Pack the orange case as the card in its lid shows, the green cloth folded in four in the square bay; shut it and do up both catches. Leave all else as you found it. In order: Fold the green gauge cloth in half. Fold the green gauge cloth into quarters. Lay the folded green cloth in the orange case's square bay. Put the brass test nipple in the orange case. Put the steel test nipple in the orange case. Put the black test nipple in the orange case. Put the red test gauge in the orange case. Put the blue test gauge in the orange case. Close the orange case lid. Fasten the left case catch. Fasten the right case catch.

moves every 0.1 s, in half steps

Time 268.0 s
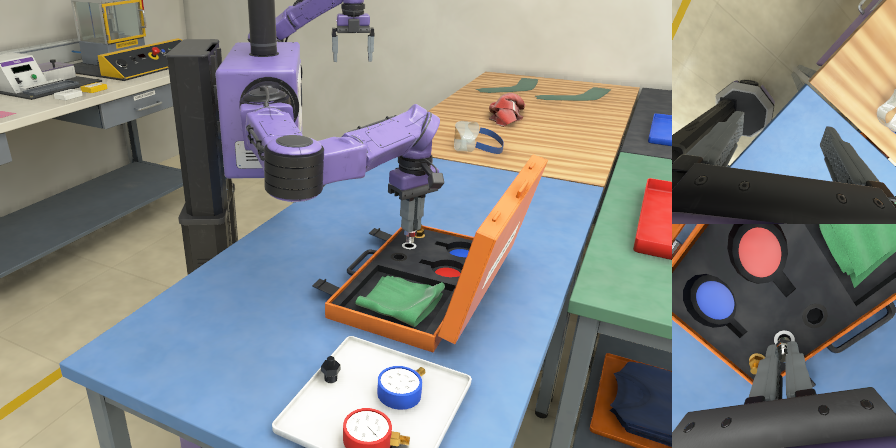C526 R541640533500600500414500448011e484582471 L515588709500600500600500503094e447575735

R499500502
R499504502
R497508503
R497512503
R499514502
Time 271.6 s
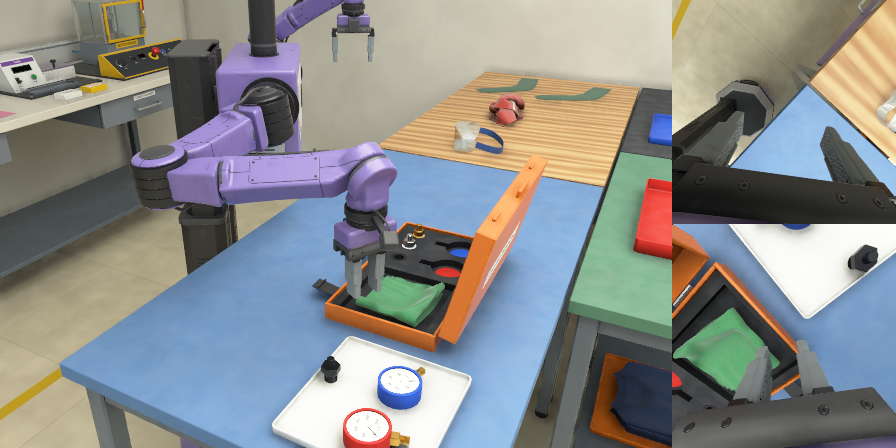C526 R511637464500600501415501448032e429589479 L515588709500600500600500503094e447576735

R439500354
R442500359
R449502379e506520500
R458502402
R471500435
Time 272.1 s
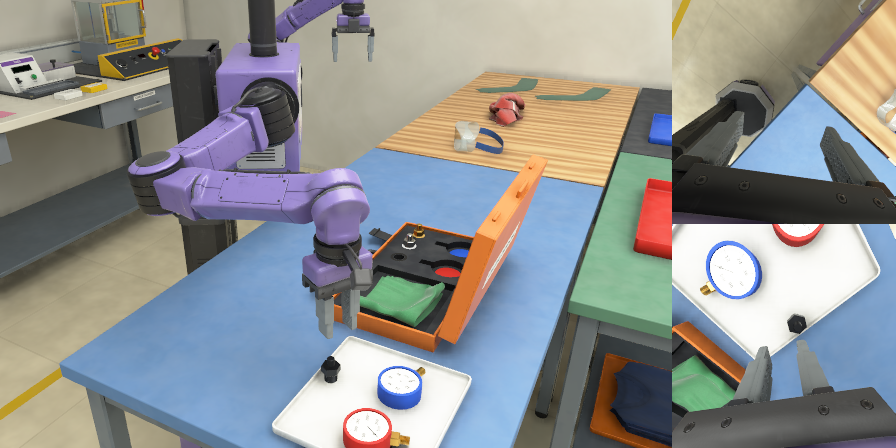C526 R500637438500600501415501448032e428593480 L515588709500600500600500503094e447576735

R486500464
hold
hold
hold
R498516499
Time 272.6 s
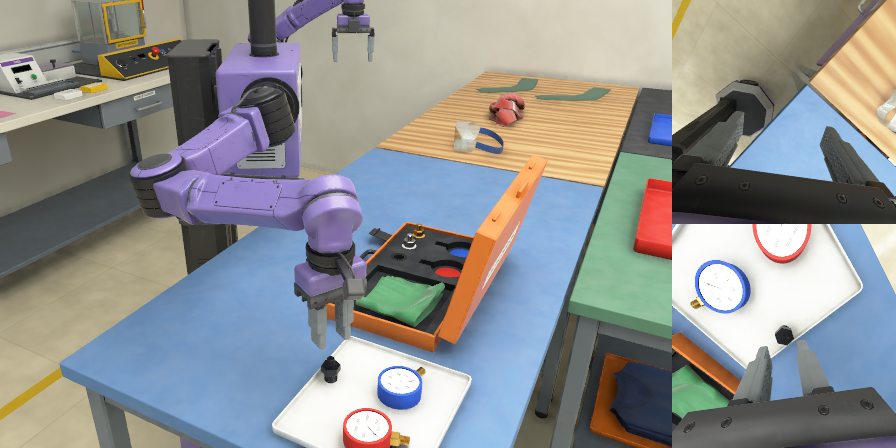C526 R499637434500600500414500448032e429593480 L515588709500600500600500503094e447575735

R498534499
R500548500
R500554500
R500548500
R500540500
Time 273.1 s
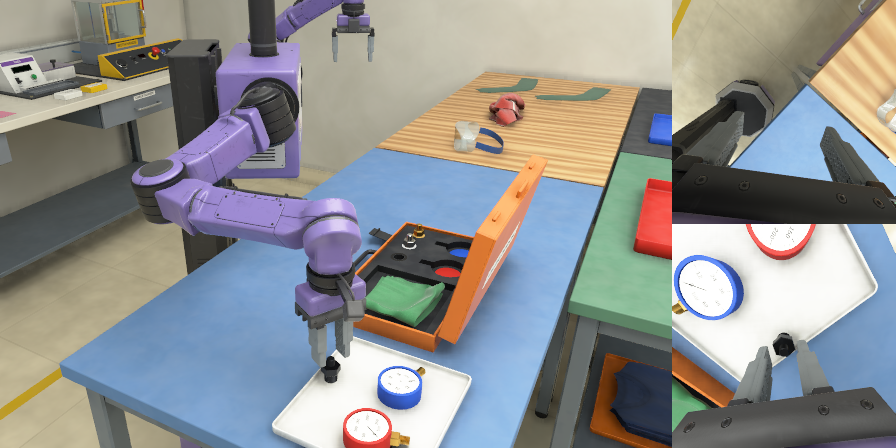C526 R498647434500600500414500448032e429596480 L515588709500600500600500503094e447575735

R500524500
hold
hold
R500502500500500500497
hold
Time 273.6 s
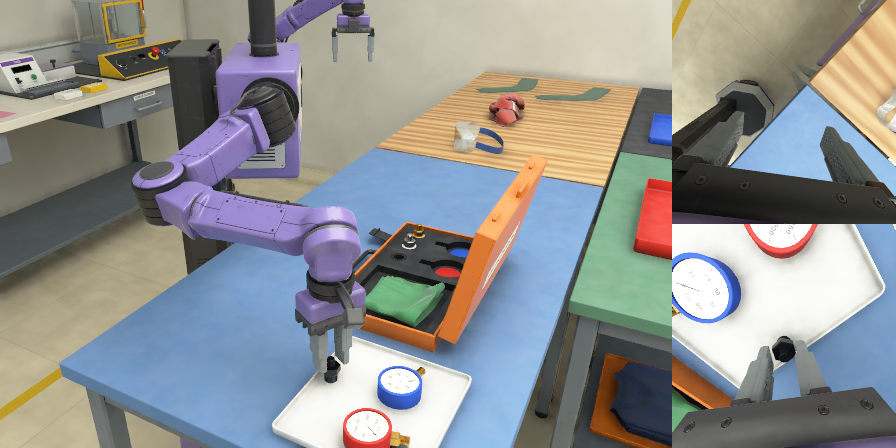C526 R499649434500600500414500448029e429597480 L515588709500600500600500503094e447575735

R500500500500500500471
hold
hold
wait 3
R500472500
R502444504
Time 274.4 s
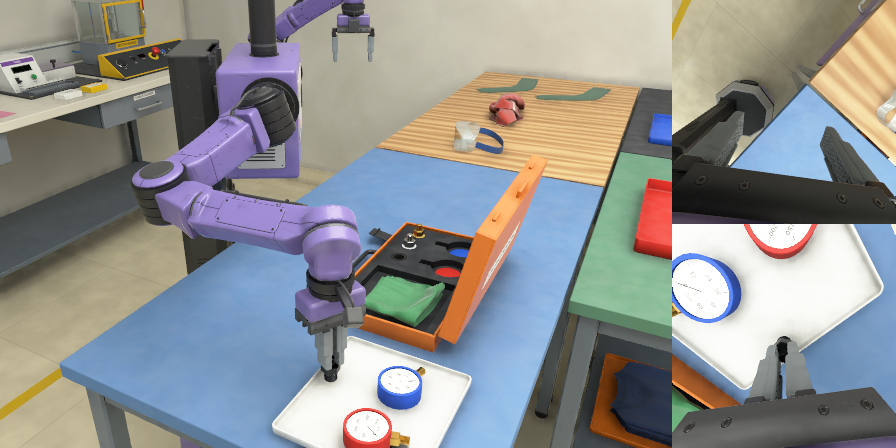C526 R498647433500600500414500448011e429597480 L515588709500600500600500503094e447575735

R508414521
R517402544e495464496
R532422581e493468499
R546452615
R553480637
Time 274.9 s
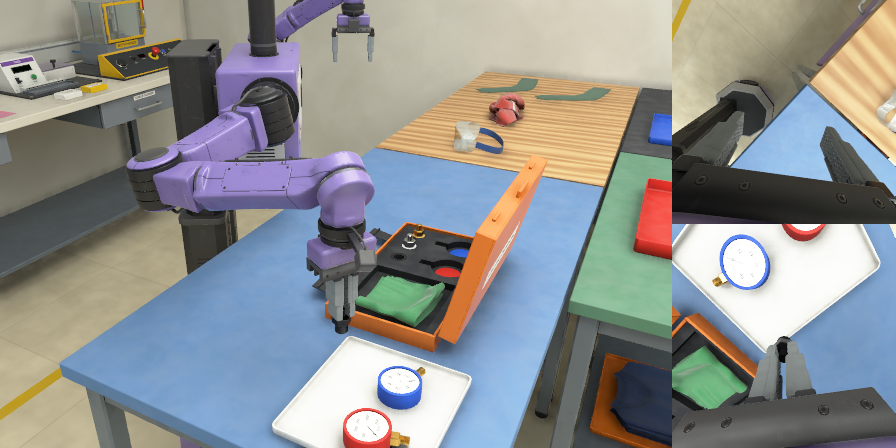C526 R504633446500600499414500448011e428590480 L515588709500600500600500503094e447575735

R558494646
R557498651
R559500652
R559500652
R560500653
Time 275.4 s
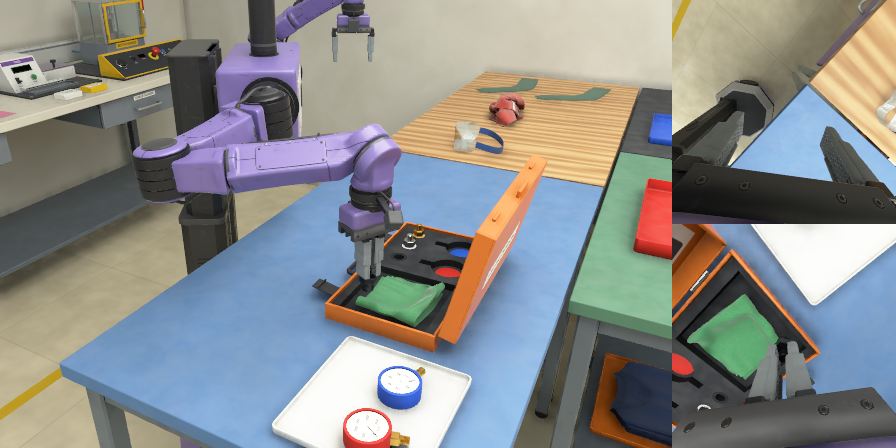C526 R516632476500600499414499448011e431585477 L515588709500600500600500503094e447575735

R559500652
R559500652
R559500652
R559502652
R554512645
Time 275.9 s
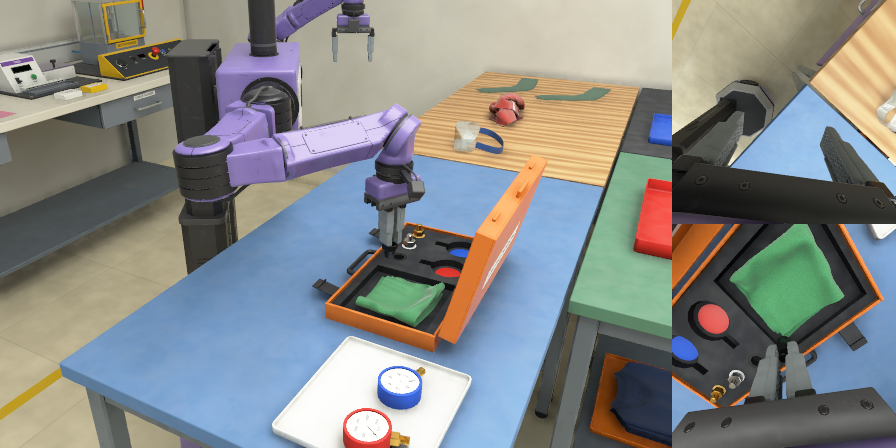C526 R528632505500600499414499448011e450582470 L515588709500600500600500503094e447575735

R550524631
R535540597
R521548558
R508540528
hold
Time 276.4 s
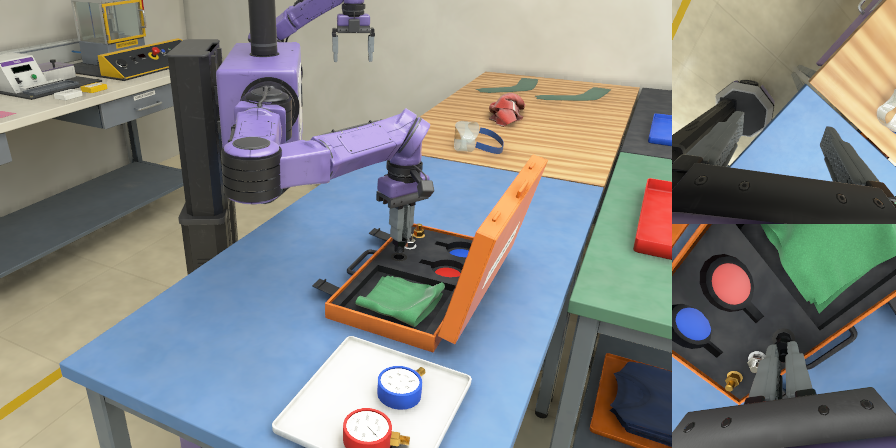C526 R534640520499600500414500448011e468582468 L515588709500600500600500503094e447575735

hold
R502502501
hold
hold
R500502500
R500506500
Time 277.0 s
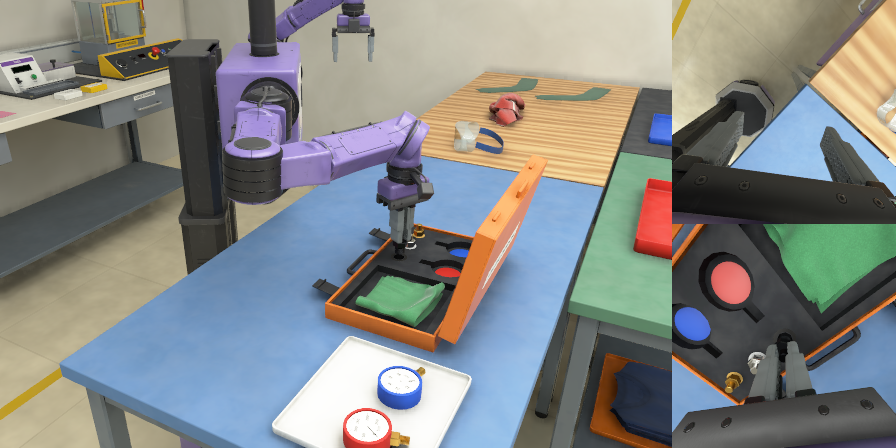C526 R534641521500600500414500448011e468582468 L515588709500600500600500503094e447575735

R500512500
R500514500
R500514500
R500514500
R500514500
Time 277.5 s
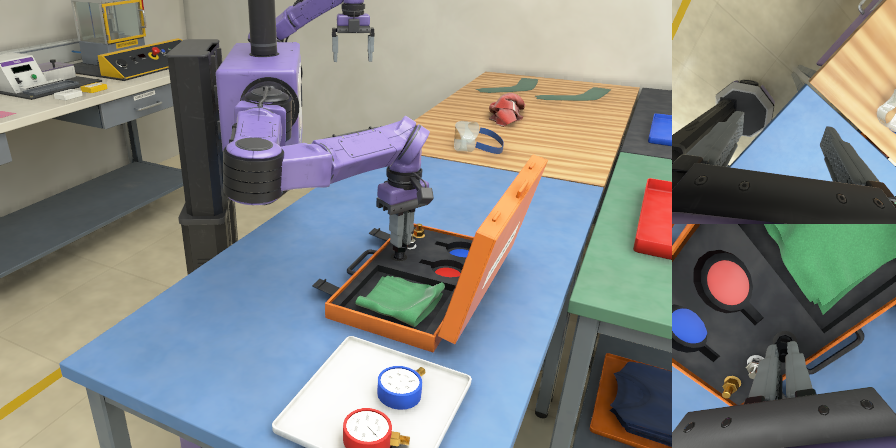C526 R534643521500600500414500448011e468582468 L515588709500600500600500503094e447575735

R500514500
R499514502
R500516500
R500514500
hold
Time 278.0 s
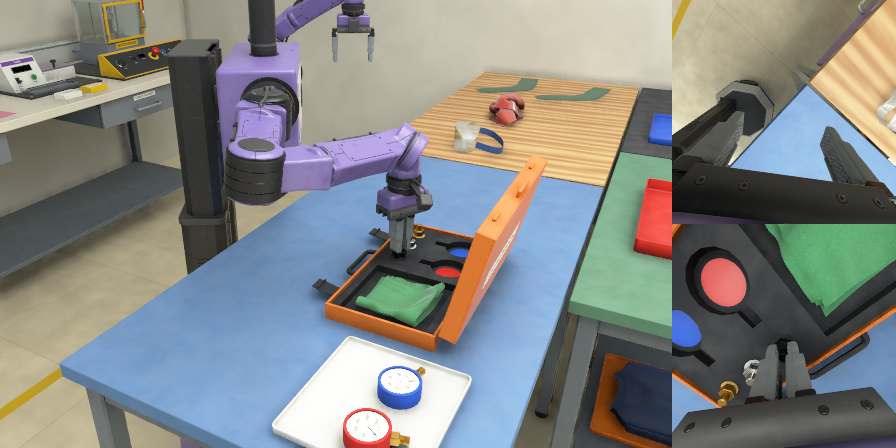C526 R534646521500600500414500448011e469583468 L515588709500600500600500503094e447575735

hold
hold
R500500500500500500520
hold
hold
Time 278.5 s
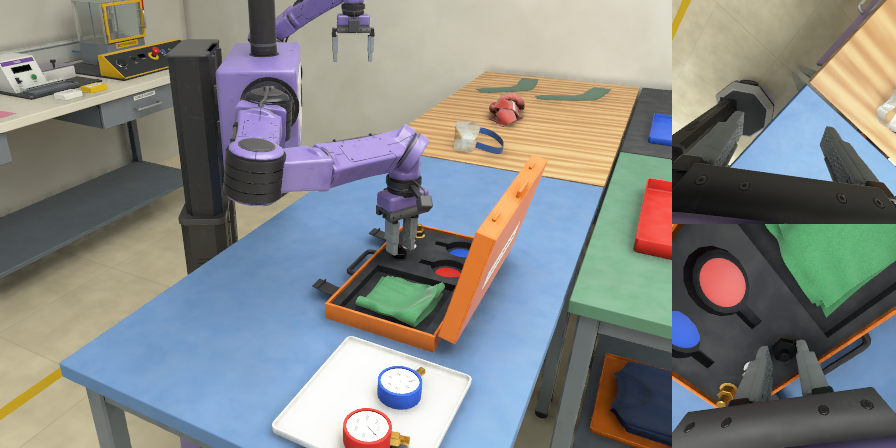C526 R534647521500600500414500448031e469583468 L515588709500600500600500503094e447575735

hold
hold
R500490500
R500478500500500500540
R498460493500504500540
R497448482500510500536
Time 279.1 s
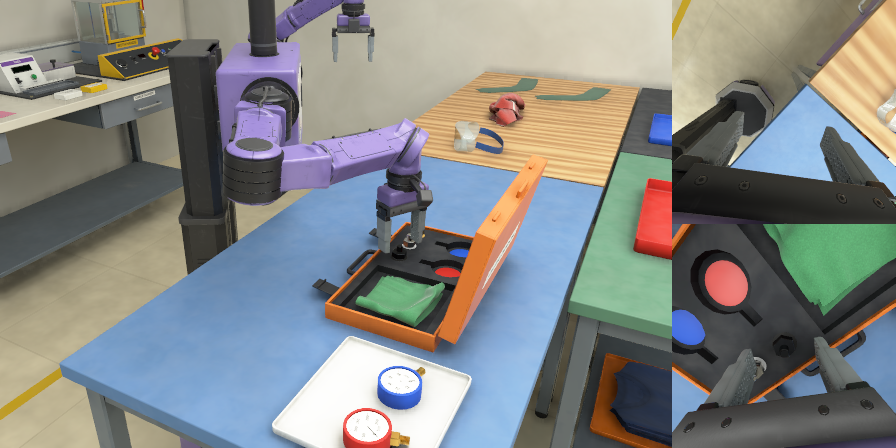C526 R534643520500600500414500449083e468583468 L515588709500600500600500503094e447575735

R489452445500536500500
R484466406500568500500
R477482371500594500500
R473492354500608500500
R471498345500612500500
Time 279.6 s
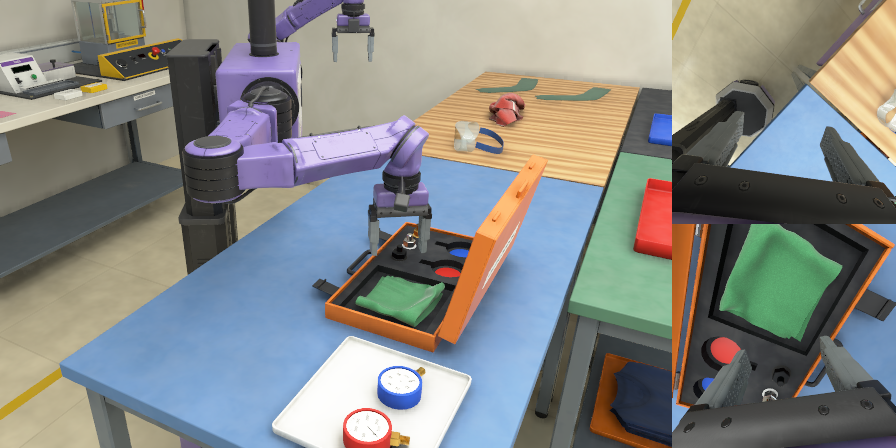C526 R530637500500600501400500499084e453582470 L515588709500600500600500503094e447575735

R469500343499612502500
R469500343499612502500
R469500343499612502500
R471500342499614502500
R471500342499614502500
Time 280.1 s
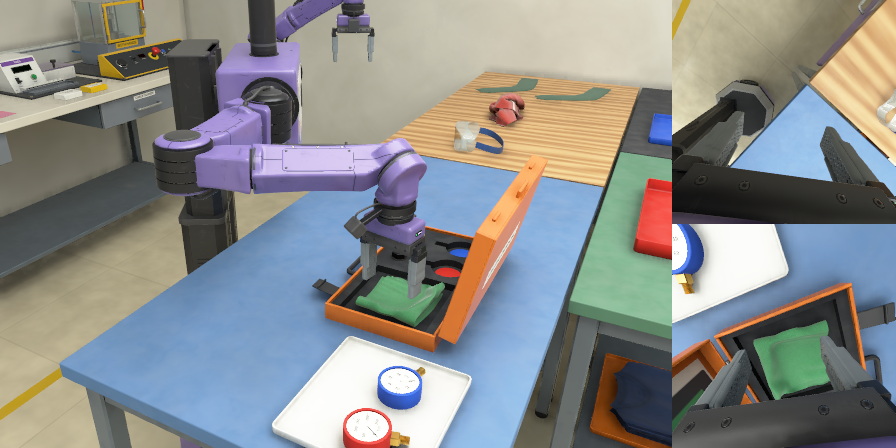C526 R524637468500600501428499570084e441581473 L515588709500600500600500503094e447575735

R471500342497614500500
R471500342497612500500
R471500342497612500500
R472500343498612499500
R472500343498612499500
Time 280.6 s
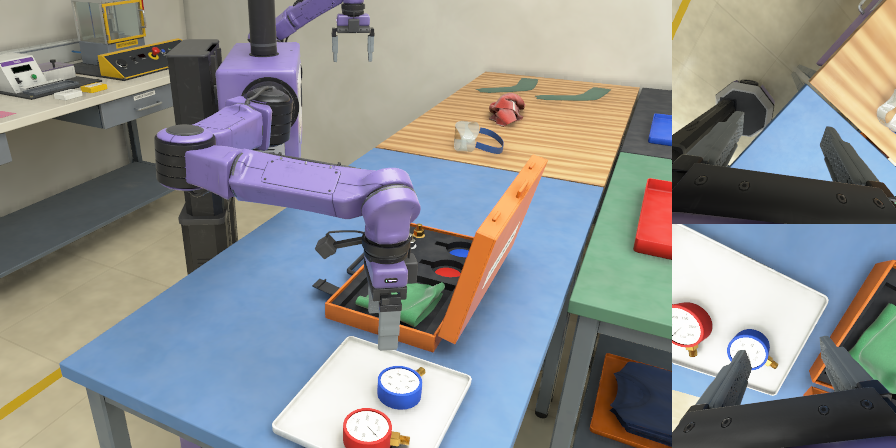C526 R518637437500600501498499600084e442578473 L515588709500600500600500503094e447575735

R472500343499612502500
R474500347499610502500
R473500354499606502500
R479502375497590500500
R482500402497572500500
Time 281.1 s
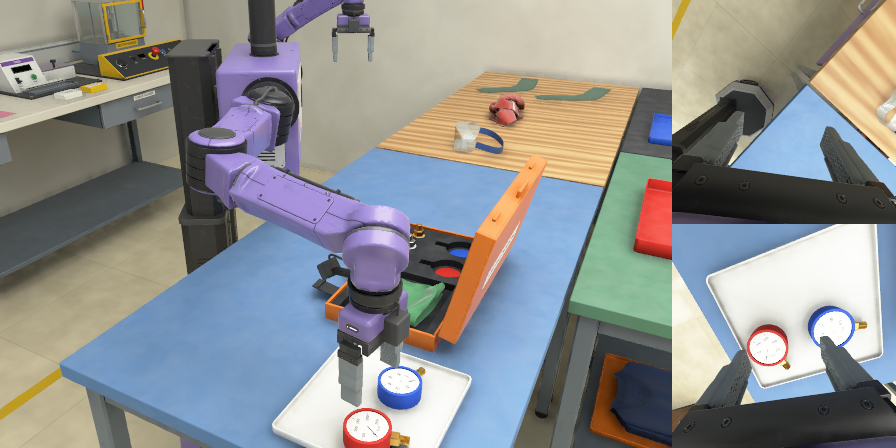C526 R512637408500600501565499576084e454579470 L515588709500600500600500503094e447576735

R490500438497546500500
R496500468497524500500
hold
hold
hold
hold
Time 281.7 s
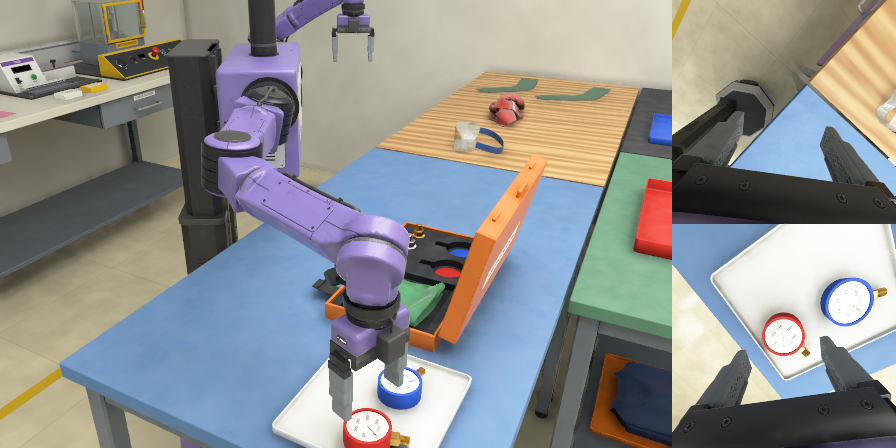C526 R511637402500600500575500566084e460580469 L515588709500600500600500503094e447575735

R498522499
R498544499
R498564499
R500570497
R501564498
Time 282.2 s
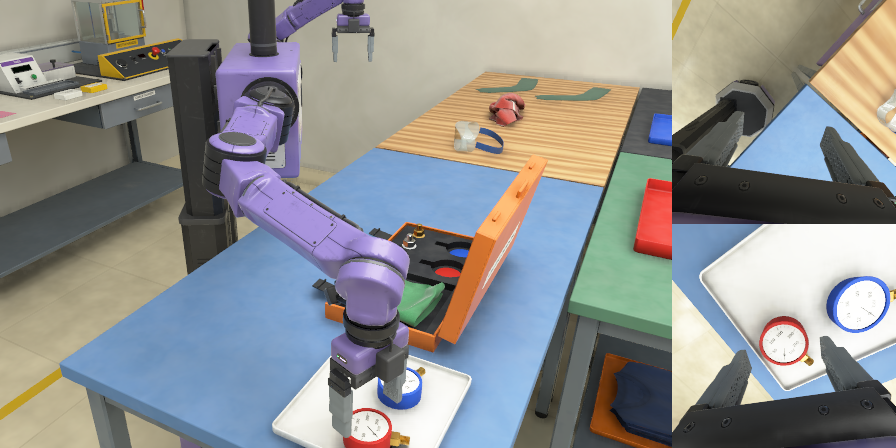C526 R511646402500600500575500566084e461581469 L515588709500600500600500503094e447575735

R500550500
R500532500
hold
hold
R500502500500500500494
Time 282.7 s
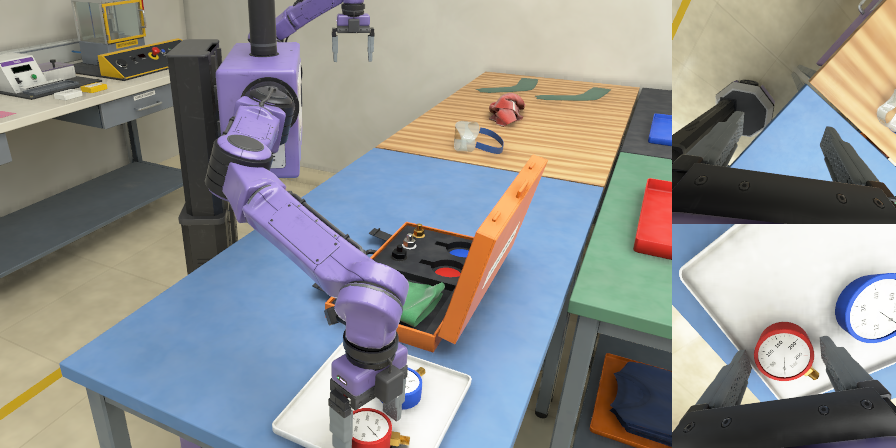C526 R511652402500600500575500566084e463581469 L515588709500600500600500503094e447575735

hold
R500500500500500500460
R499498502500500500460
R499498502500500500490
R499498502500500500490
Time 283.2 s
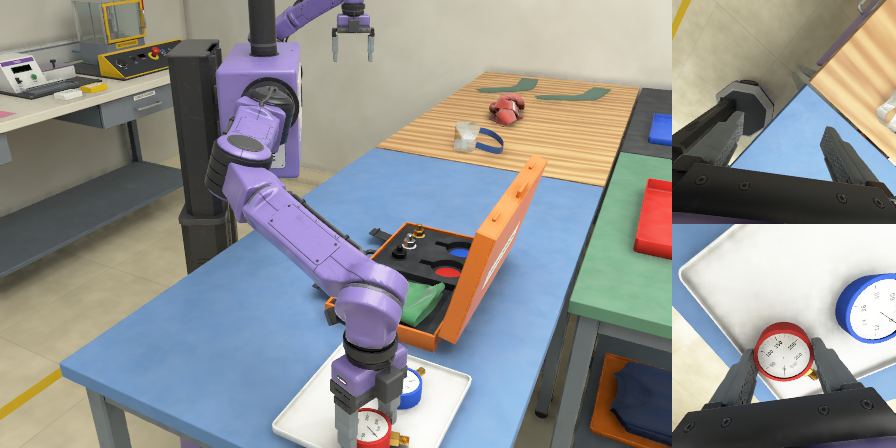C526 R511653402500600500575500566066e463581469 L515588709500600500600500503094e447575735

R500498500500500500490
hold
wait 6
R499470502
R500442506500498500500
R504412522500488500500
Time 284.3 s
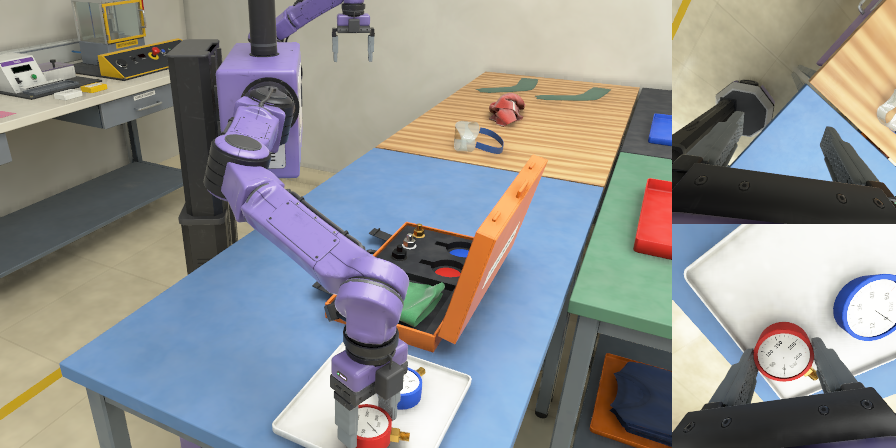C526 R511649402500600500575500566066e462581469 L515588709500600500600500503094e447575735

R512402545500472500500
R520418581500444500500
R528446614500418500500
R532474640500398500500
R536490653500390500500
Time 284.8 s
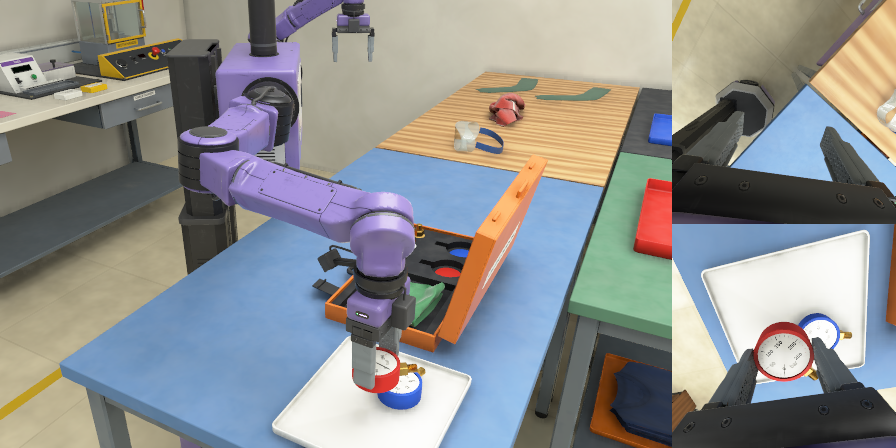C526 R515635418500600499544501590066e450578471 L515588709500600500600500503094e447575735

R536496659502388501500
R538498660502388501500
R539500659502388501500
R543500657503386500500
R552500654504386501500
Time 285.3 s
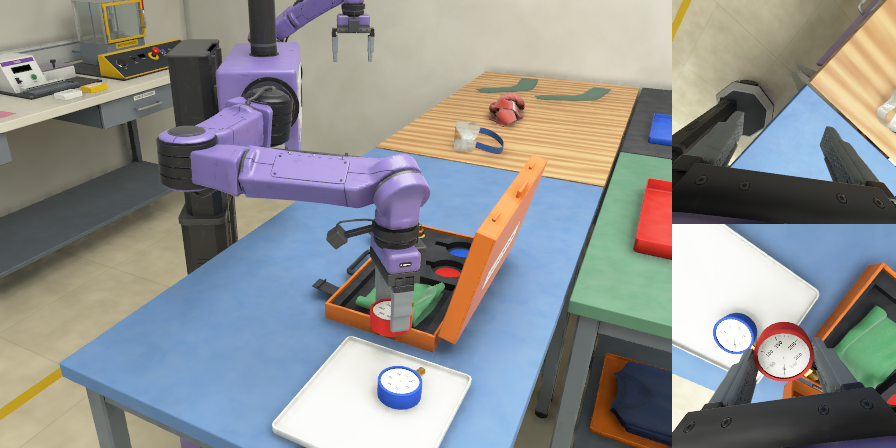C526 R523635448500600499470501595066e443579473 L515588709500600500600500503094e447575735

R563500650502386501500
R574500647502388501500
R579500643502388501500
R583498642502388501500
R583498639501388498500
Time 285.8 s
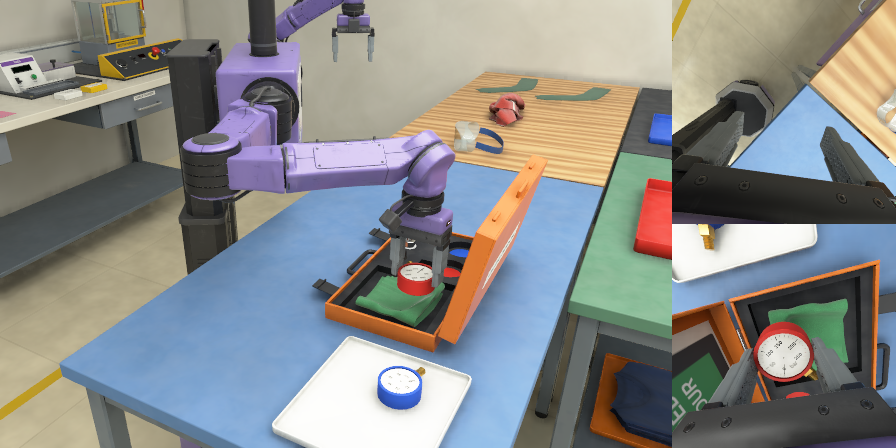C526 R538635477499600500411500546066e455581469 L515588709500600500600500503094e447575735

R583498639501388498500
R581500635501390498500
R577512628500394500500
R567526614500404500500
R550542583501432498500
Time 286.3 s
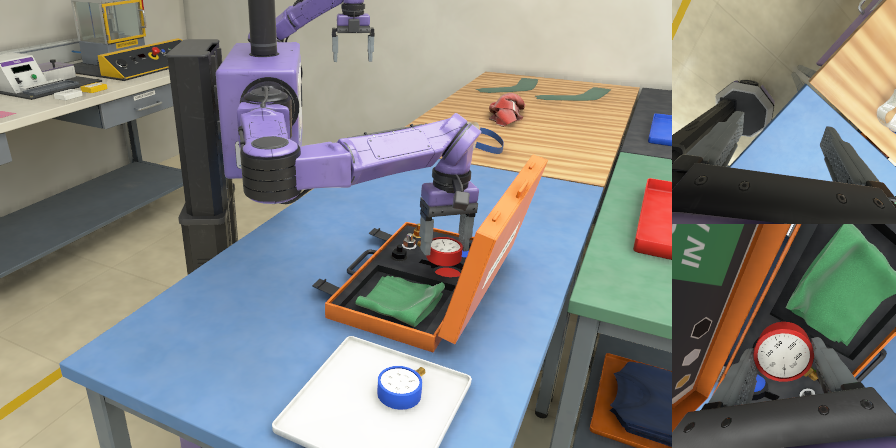C526 R554637503499600499404499473066e478582469 L515588709500600500600500503094e447575735

R529550549
R513540522
hold
hold
R500502500
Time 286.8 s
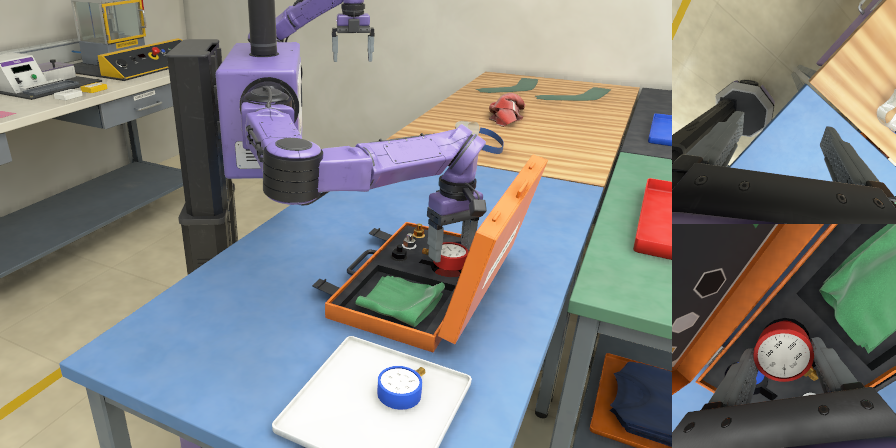C526 R558644509500600500409500458066e484583471 L515588709500600500600500503094e447575735

hold
hold
R497502500502500504500
R497506500505500510500
R496510502508500515500
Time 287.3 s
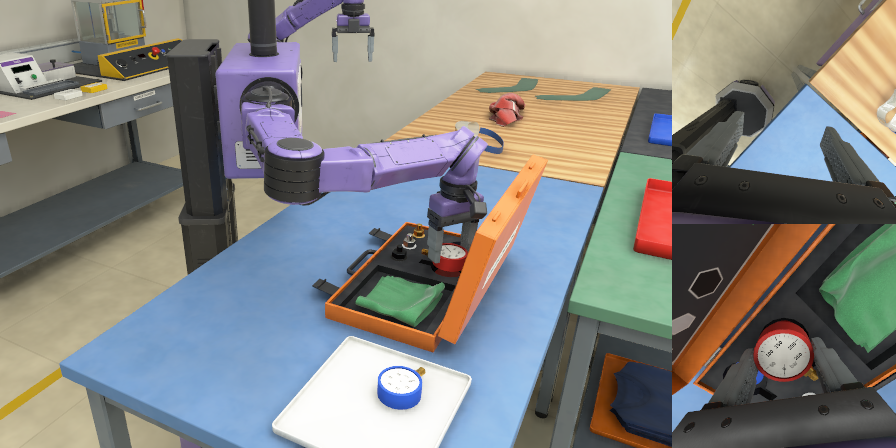C526 R558645509497600502409498458066e484583471 L515588709500600500600500503094e447575735

R496512502507500514500
R497512500
R498510499
R501506498
R504502498
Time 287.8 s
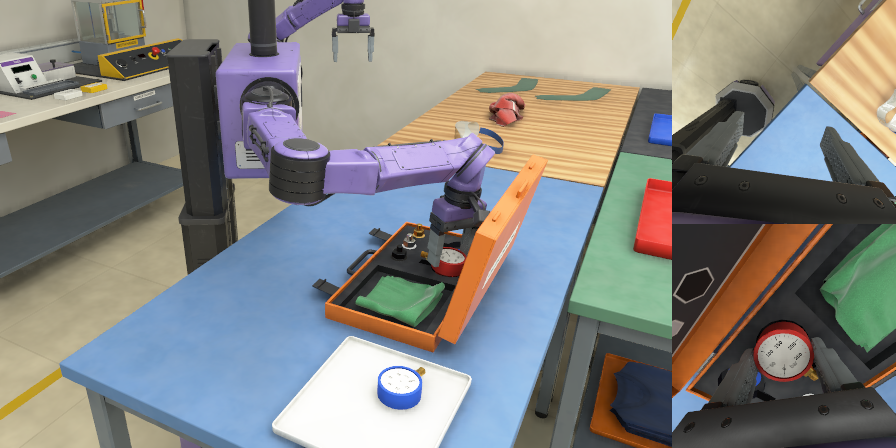C526 R557647509492600504409495458066e486584471 L515588709500600500600500503094e447575735

R504500498
R503504500498500496500
R500506500497500492500
R499510502494500489500
R497510500494500489500
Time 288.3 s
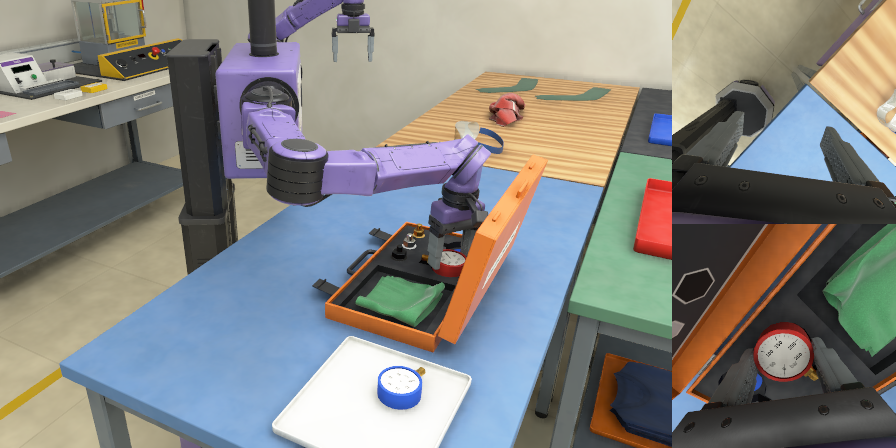C526 R558648509497600502409498458066e485584471 L515588709500600500600500503094e447575735

R497512503495500490500
R499512502
R499510502
hold
hold
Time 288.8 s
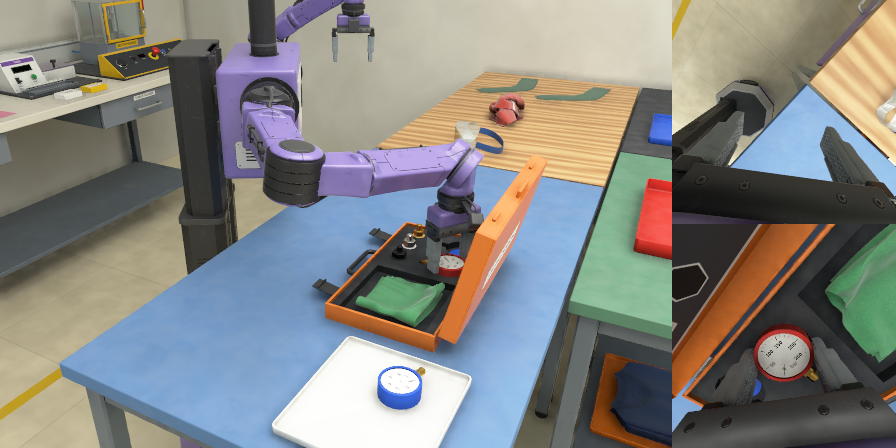C526 R558650509500600500409500458066e484584471 L515588709500600500600500503094e447575735

hold
hold
hold
R500500500500500500510
R500500500500500500509
R500498500
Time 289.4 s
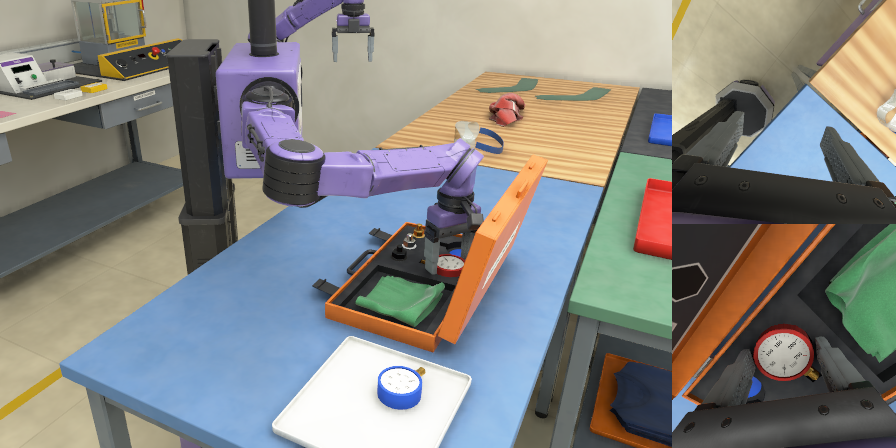C526 R558650509500600500409500458075e484584471 L515588709500600500600500503094e447575735

R500490500
R498476499
R495456496
R492440491500504500509
R481438476500528500500
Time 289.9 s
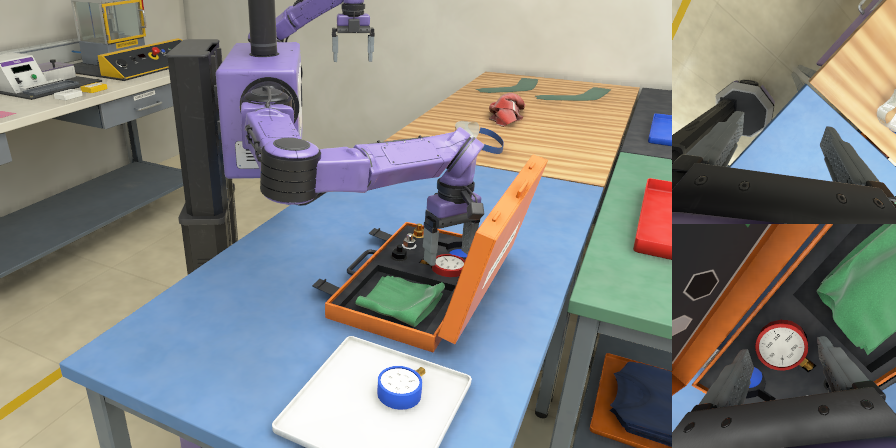C526 R557643509500600500409500459084e483583470 L515588709500600500600500503094e447575735

R469444460500558500500
R453462441500588500500
R443480429499606502500
R436492421499616502500e412494495 Le501500498
R435498417499620502500
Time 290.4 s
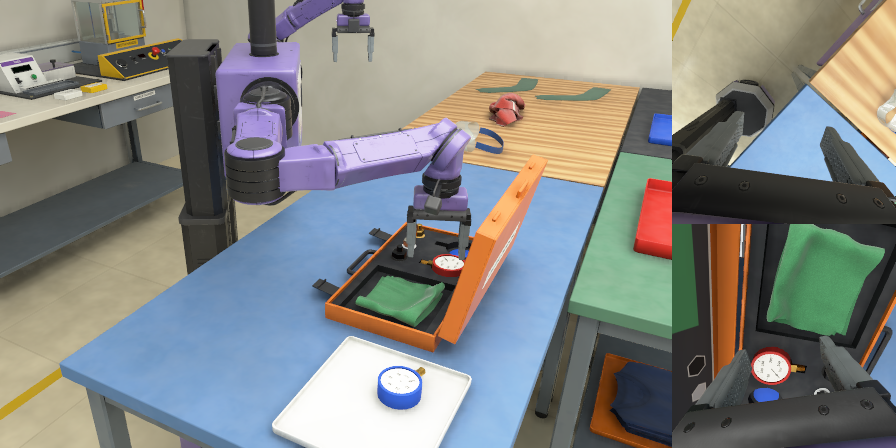C526 R547637496500600500402500521084e470582468 L515588709500600500600500503094e447575735

R433500412500620500500
R433500412500620500500
R433500412500620500500
R432500414502622501500
R432500414502622501500
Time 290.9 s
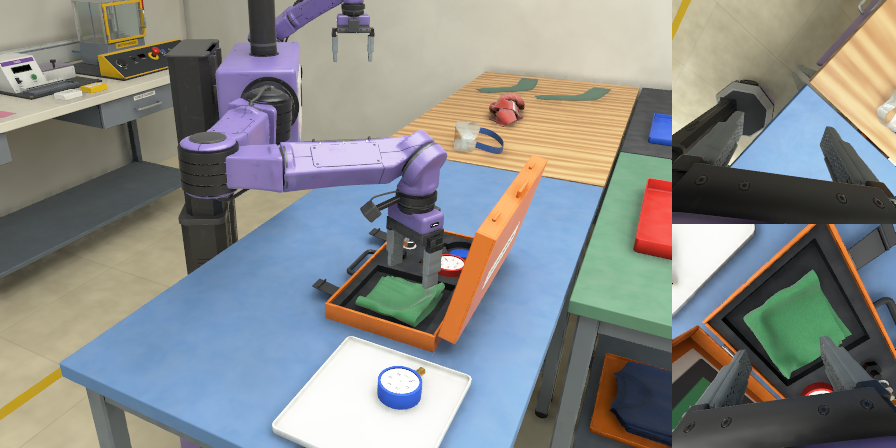C526 R533637479501600500451500587084e451580470 L515588709500600500600500503094e447575735

R435500414502622501500e432474520
R440500413499620502500e445476518
R448498410499620502500e456472517
R462498406499620502500e475480510
R475500401500620500500
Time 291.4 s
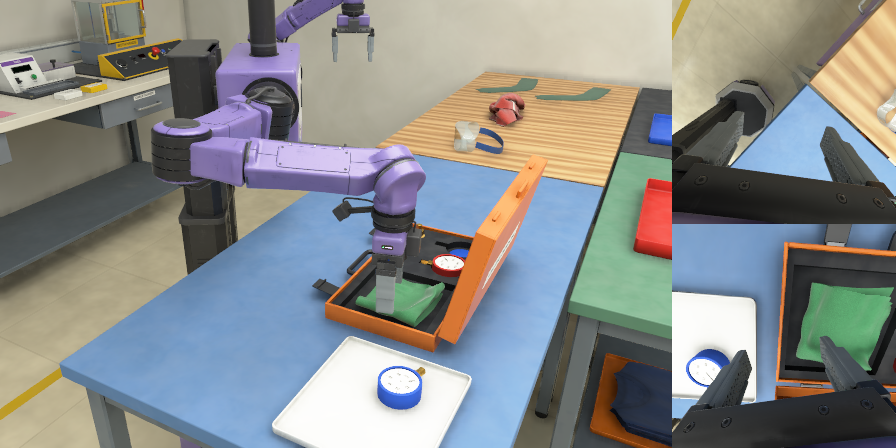C526 R523637461500600500532500595084e440576474 L514588709500600500600500503094e447576735

R490500399500620500500
R501500395500620500500
R508500393500620500500
R512500391499620502500
R514500396499618502500
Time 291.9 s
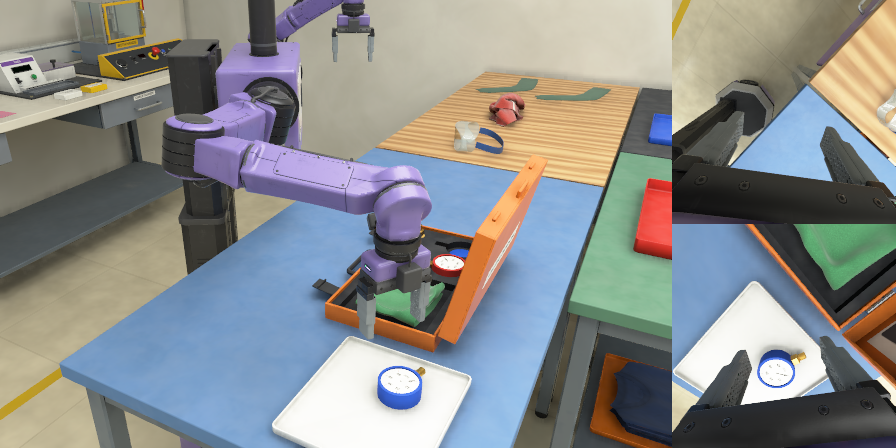C526 R523637440500600501592500539084e445574472 L515588709500600500600500503094e447575735

R514500398497614500500
R512500413498598499500
R509500431498578499500
R506500457498550499500
hold
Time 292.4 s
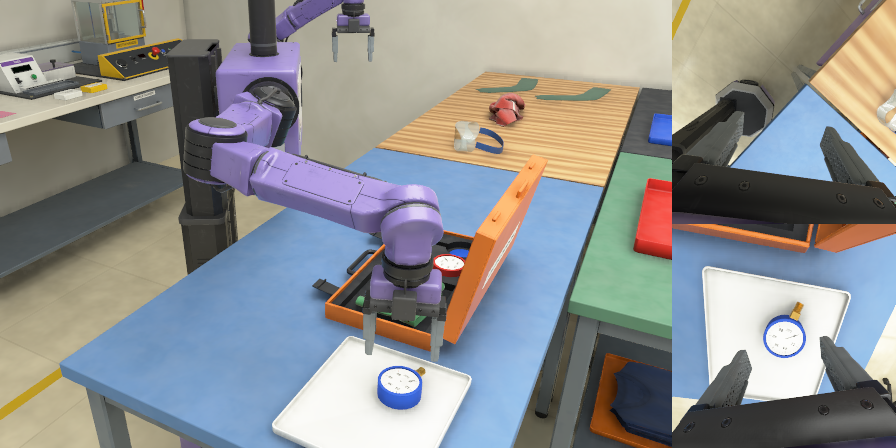C526 R525637425500600501598500482084e454575470 L515588709500600500600500503094e447575735

hold
hold
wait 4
R501500498
hold
hold
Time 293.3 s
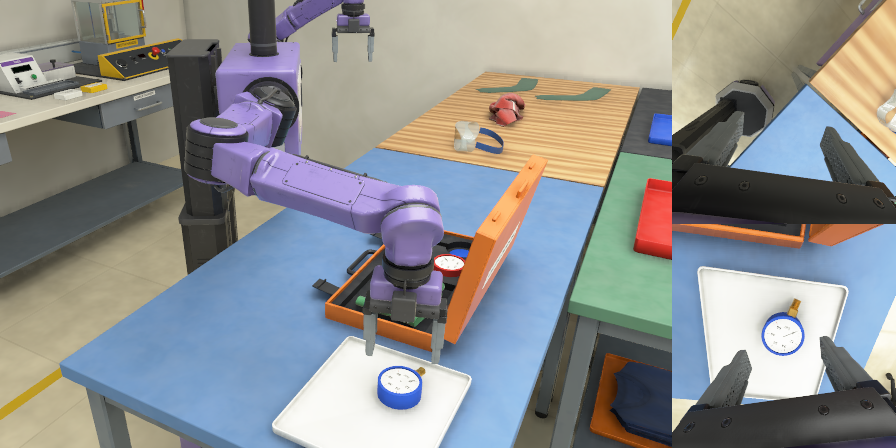C526 R525637425500600500598500480084e455575470 L515588709500600500600500503094e447575735

hold
hold
R497522500
R496544502
R496564502
R496570502
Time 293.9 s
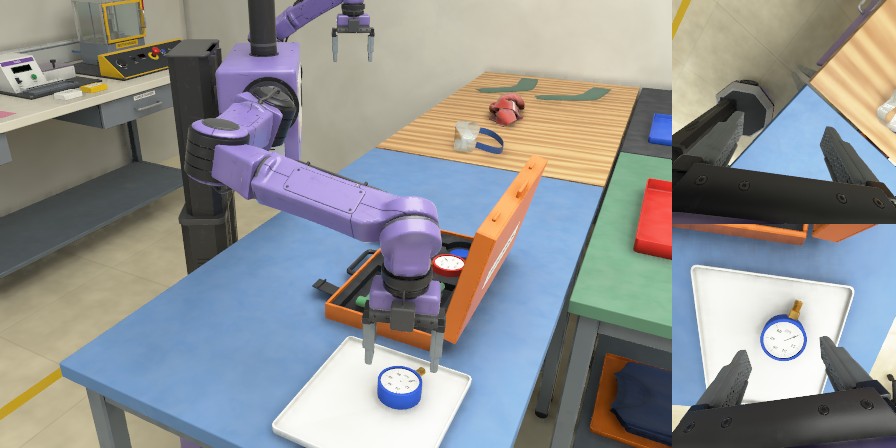C526 R524643425500600500598500480084e455575470 L515588709500600500600500503094e447575735

R499564502
R499552502
R500532500
hold
hold
